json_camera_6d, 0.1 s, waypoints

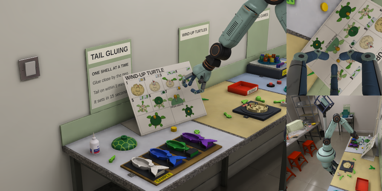R 223 -38 1950, -52 65 55, -62 -74 28, 30, tips 0 -23 133, 20 12 133, -20 12 133. Base. Camera 823, -3 -94 -34
{"arm": {"position": [0.223, -0.038, 1.950], "rotation": [-0.590, 0.194, -0.784, -0.615, -0.737, 0.281], "gripper": 0.030, "thumb": [0.000, -0.023, 0.133], "index": [0.020, 0.012, 0.133], "middle": [-0.020, 0.012, 0.133]}, "base": [0.000, 0.000, 0.000]}

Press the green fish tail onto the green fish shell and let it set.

{"arm": {"position": [0.261, -0.053, 1.985], "rotation": [-0.548, 0.264, -0.794, -0.696, -0.670, 0.258], "gripper": 0.030, "thumb": [0.000, -0.023, 0.133], "index": [0.020, 0.011, 0.133], "middle": [-0.020, 0.012, 0.132]}, "base": [0.000, -0.001, 0.000]}
